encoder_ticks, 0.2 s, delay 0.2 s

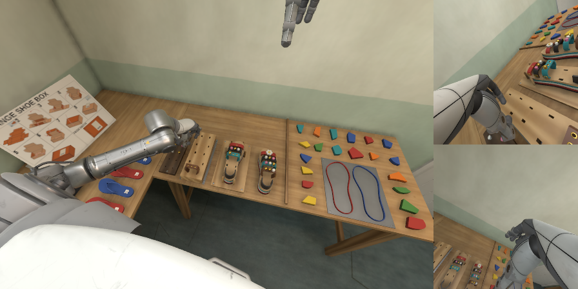R joints 111 35 -60 90 -102 102 -104, 545 70 623, 0 0 -100, 100 0 0, 104, tips 9 -10 133, 25 112 135, 7 113 135, -11 113 131. L joints 5 51 -27 116 29 -55 29, 558 347 120, 6 -2 -100, -97 25 -6, 15, tips 16 -29 122, 18 -73 124, 7 -47 80, -11 -43 71. Torso joints 882. Base. Head 24 52. Camera 124 33 762, 56 25 -79, 41 -91 0
3310,2443,1371,3070,886,3204,868,104,9,-10,133,25,112,135,7,113,135,-11,113,131,2106,2632,1744,3367,2373,1426,2378,15,16,-29,122,18,-73,124,7,-47,80,-11,-43,71,882,0,0,2048,2323,2636

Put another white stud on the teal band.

3310,2444,1371,3070,886,3203,867,104,9,-10,133,25,112,135,7,113,135,-11,113,131,2038,2731,1798,3315,2495,1552,2298,16,16,-29,122,18,-73,124,7,-47,80,-11,-43,71,882,0,0,2048,2324,2636
